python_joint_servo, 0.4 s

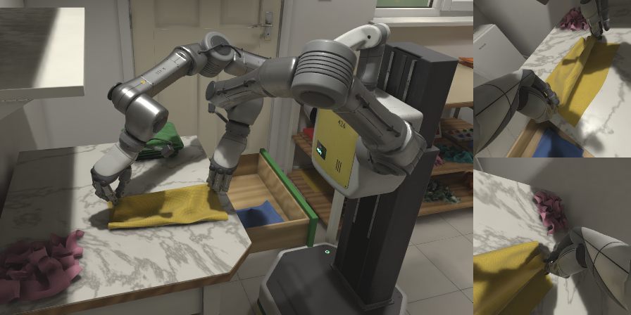R joints 114 23 -112 52 -72 53 -159, 768 48 853, 3 -26 -96, 90 43 -9, 0, tips 17 43 135, 26 55 136, 7 52 135, -11 52 132. L joints 126 44 -107 112 -81 76 -35, 502 51 855, 2 -25 -97, -55 -81 20, 0, tips 18 -47 132, 26 -61 135, 6 -57 133, -11 -56 131. Torso joints 478. Base. Camera 779 946 1457, -30 -82 -49, -95 32 5
right.servo_j([1.985, 0.403, -1.947, 0.913, -1.261, 0.917, -2.783])
right.gripper.move(0.000)
right.move_thumb(0.017, 0.043, 0.135)
right.move_index(0.026, 0.055, 0.136)
right.move_middle(0.007, 0.052, 0.135)
right.move_ring(-0.011, 0.052, 0.132)
left.servo_j([2.195, 0.772, -1.871, 1.957, -1.419, 1.332, -0.617])
left.gripper.move(0.000)
left.move_thumb(0.018, -0.047, 0.132)
left.move_index(0.026, -0.061, 0.135)
left.move_middle(0.006, -0.057, 0.133)
left.move_ring(-0.011, -0.056, 0.131)
torso.move(0.478)
base.move(0.000, 0.000, 0.000)

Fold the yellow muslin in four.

right.servo_j([2.002, 0.224, -2.012, 0.692, -1.273, 1.130, -2.912])
right.move_thumb(0.020, 0.065, 0.126)
right.move_index(0.022, 0.041, 0.131)
right.move_middle(0.006, 0.046, 0.132)
left.servo_j([2.123, 0.940, -1.835, 2.043, -1.459, 1.128, -0.601])
left.move_thumb(0.019, -0.059, 0.127)
left.move_index(0.023, -0.050, 0.131)
left.move_middle(0.006, -0.056, 0.133)
torso.move(0.477)
